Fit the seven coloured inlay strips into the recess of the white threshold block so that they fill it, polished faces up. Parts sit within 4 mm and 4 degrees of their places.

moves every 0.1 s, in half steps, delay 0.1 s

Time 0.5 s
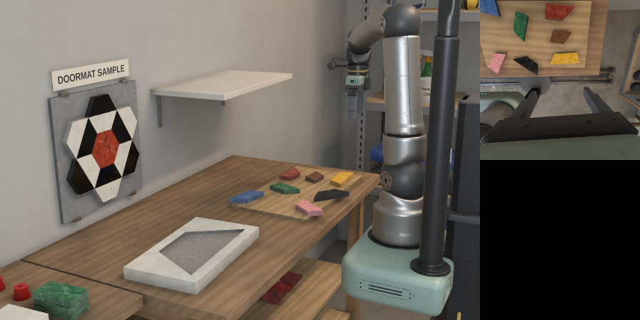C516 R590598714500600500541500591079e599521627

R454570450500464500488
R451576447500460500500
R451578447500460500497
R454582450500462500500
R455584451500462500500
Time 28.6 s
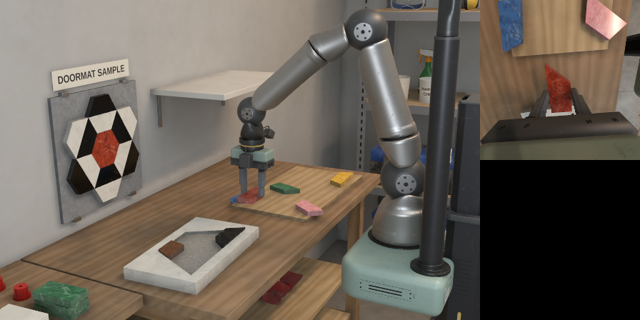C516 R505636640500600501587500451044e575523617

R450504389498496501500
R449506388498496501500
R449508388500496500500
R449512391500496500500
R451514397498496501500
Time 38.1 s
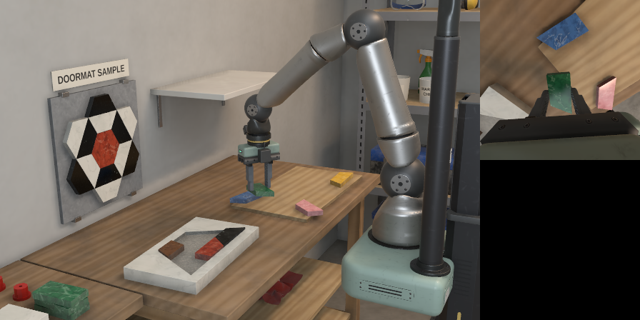C516 R510636655500600500592500539044e576524622

R452494388498530501500
R450498389498530501500
R450500389498528501500
R449500388500528500500
R451502387500530500500
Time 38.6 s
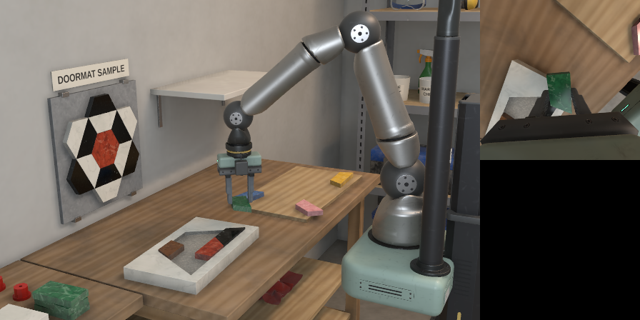C516 R497635624500600500599500513044e571525615

R451504387498530501500
R452506388498528501500
R450508389500528500500
R452510391500530500500
R454514394498530501500
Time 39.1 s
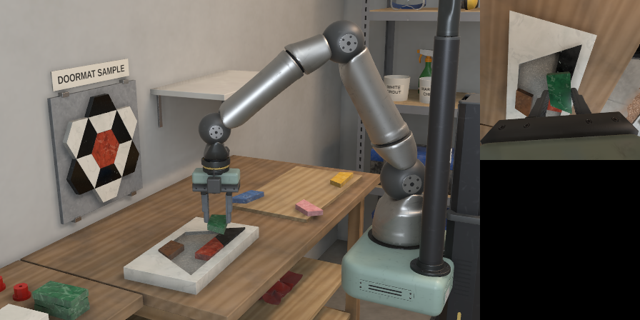C516 R483637593500600500599500486044e559530605

R457518402498528501500
R463520420500524500500e459532463
R472522438501522502500e468528472
R484520462500516503500e480520480
R491516482498510501500
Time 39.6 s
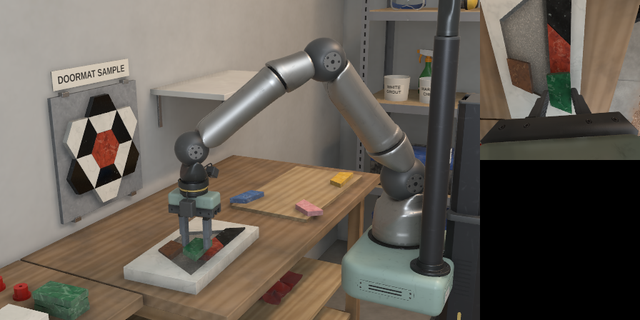C516 R472642569500600501592500462044e547539594

R496508495
hold
hold
hold
R501500502
R501504502
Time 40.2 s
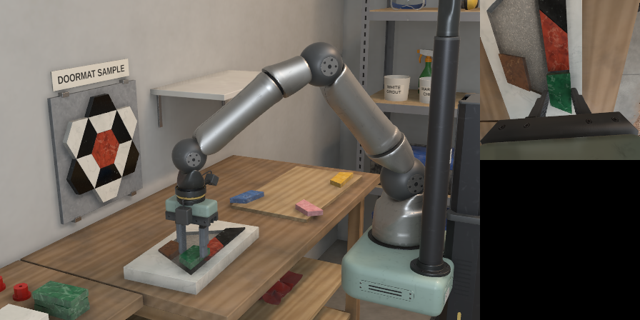C516 R471644566500600500591500458044e546540593

R500508503
R498510501
R500510500
R500510500
R500510500
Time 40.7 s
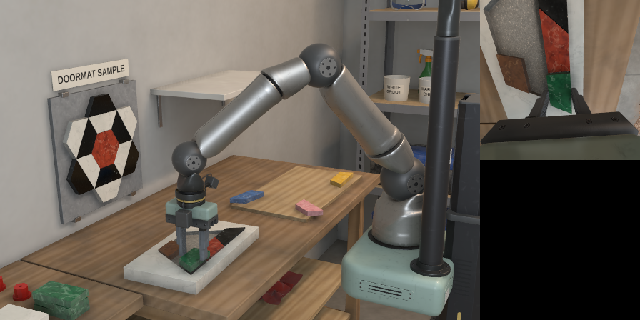C516 R471646567500600500591500458044e545541592

R502510499
R502508499
R502506499
R502506499
hold
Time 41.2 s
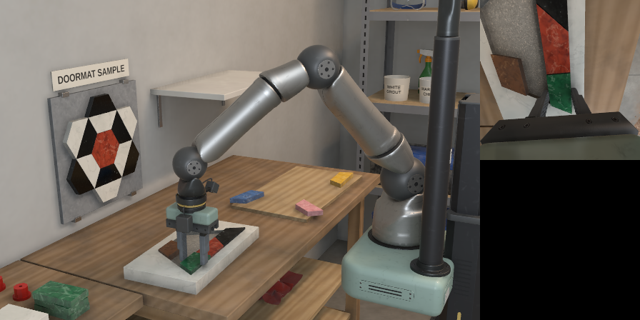C516 R471649566500600500591500458044e544542592

R500502500500500500519
hold
hold
hold
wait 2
R504488505
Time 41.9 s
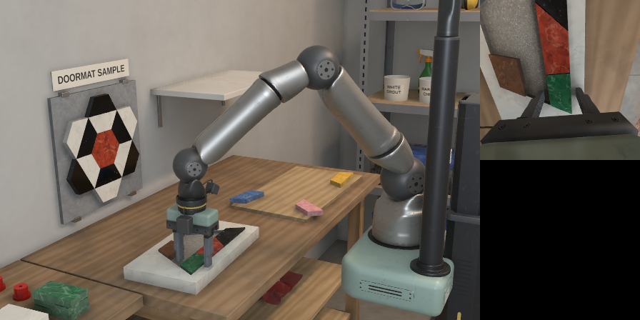C516 R472650566500600500591500458063e544542592

R509476511
R524464532500498500500
R543460553500496500500
R560462572500490500500
R567470584502484499500
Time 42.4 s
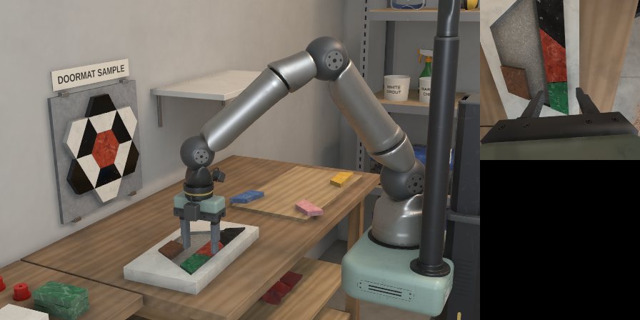C516 R477643573499600500591500459063e551536596

R572478591502480499500
R573482592500476500500
R573488592500474500500
R573490592500474497500
R576492593500474497500
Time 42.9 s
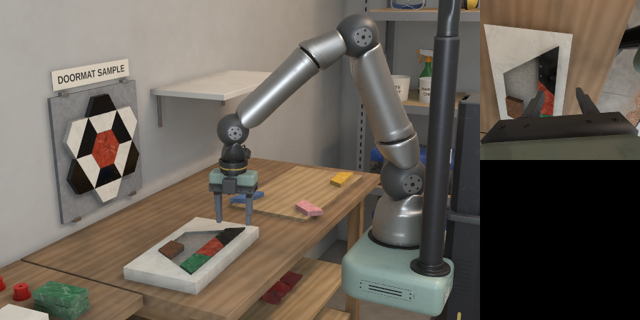C516 R496637597499600500598501478063e570525608

R576496593502474499500
R575498594502474499500
R573500592500474500500
R573504592500474500500
R573506592502474499500
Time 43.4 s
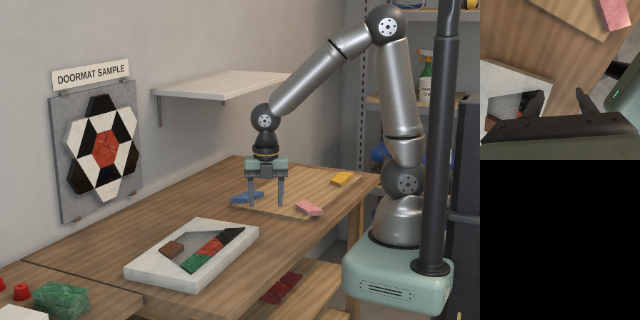C516 R517636623499600500600501502063e588520613

R573508592502474499500
R573512592502472499500
R570518588502472499500
R564522580502474499500
R553526565502476499500
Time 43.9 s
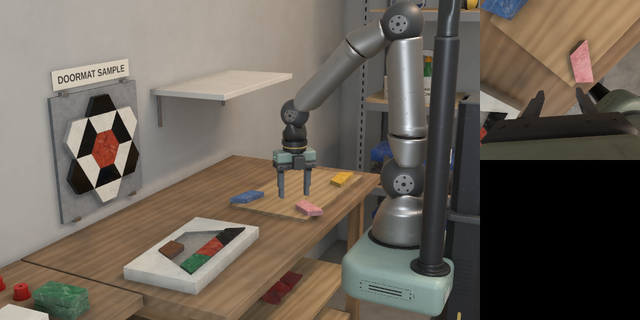C516 R537639648500600500596500528063e597520615

R538530549502480499500
R520528530500486500500
R510520513500492500500
R504510505502496499500
hold
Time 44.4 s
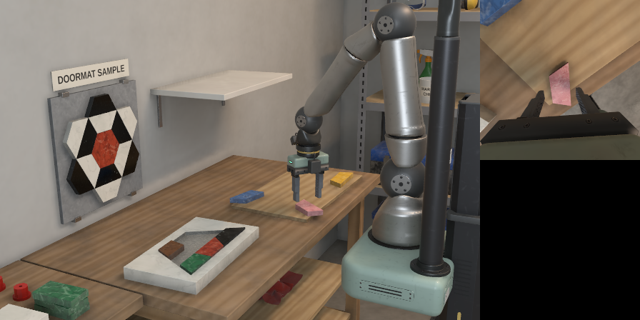C516 R547646659500600500590501543063e593520619

hold
hold
R500506500
R500512500
R499520498
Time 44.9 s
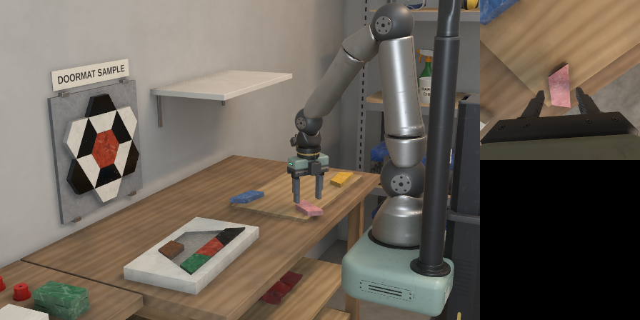C516 R547647660500600500590500543063e592520619

R499524498
R500520500
R500512500
hold
hold
